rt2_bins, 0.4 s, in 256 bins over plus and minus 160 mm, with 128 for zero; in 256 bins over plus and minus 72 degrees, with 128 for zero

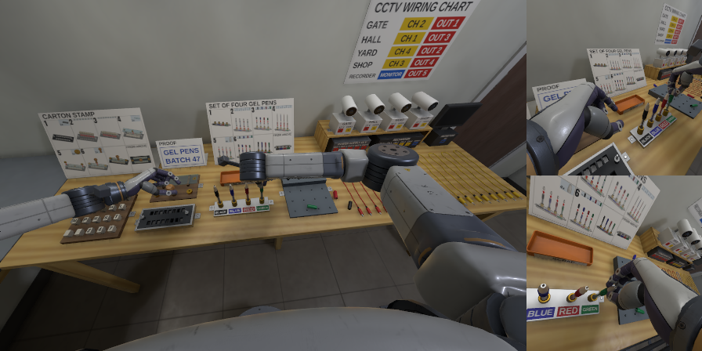R 540 -54 138, 0 0 -100, 89 -45 0, 2, tips 15 38 124, 25 58 126, 6 52 124, -10 43 56, -22 42 51. L 533 249 175, 3 -73 -68, -92 24 -30, 10, tips 15 -29 124, 15 -64 125, 7 -44 74, -10 -40 66, -21 -39 60. Base. Head -7 49. Camera 128 -9 656, 66 -8 -75, -12 -99 0

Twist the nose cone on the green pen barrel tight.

0 128 128 128 128 128 128 204 128 121 128 128 134 128 128 138 129 128 126 132 128 127 131 128 128 128 128 128 128 228 128 128 128 128 128 128 128 128 128 128 128 128 128 128 128 128 128 128 128 128
